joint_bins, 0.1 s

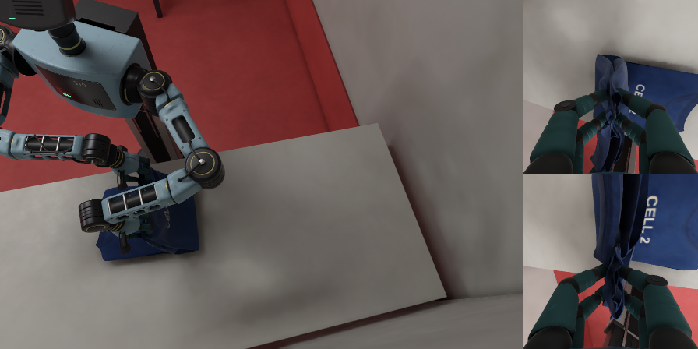R joints 84 -9 -93 98 87 -69 170, 241 203 260, -15 30 -94, 42 -84 -34, 1, tips 18 -7 130, 19 10 131, -19 10 130, -19 -9 132. L joints 90 56 -97 110 -93 104 -2, 408 281 261, -18 29 -94, 51 -79 -34, 3, tips 20 10 130, 19 -9 130, -19 -9 131, -19 11 130. Torso joints 818. Base. Camera 568 651 1362, -37 -6 -93, -29 96 5

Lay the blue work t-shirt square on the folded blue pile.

126 134 127 133 127 130 126 1 128 128 128 128 128 128 128 128 128 128 128 128 127 123 128 125 128 127 130 1 128 128 128 128 128 128 128 128 128 128 128 128 128 128 128 128
